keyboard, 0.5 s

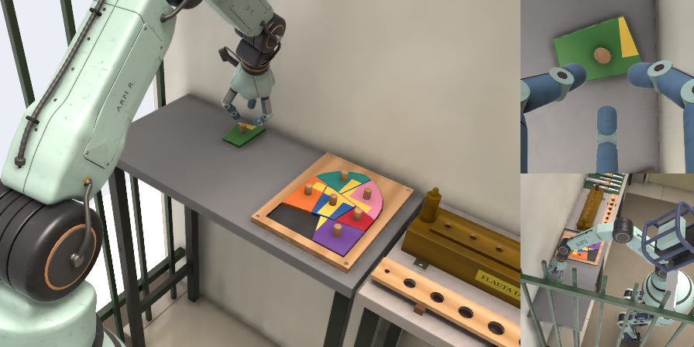R 8 600 1039, -5 94 34, 96 -5 29, 38, tips 0 -28 147, 24 13 147, -23 13 146. Base. Camera 678, 3 60 80, 100 -6 0

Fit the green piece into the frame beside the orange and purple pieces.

> a9 f10 w14
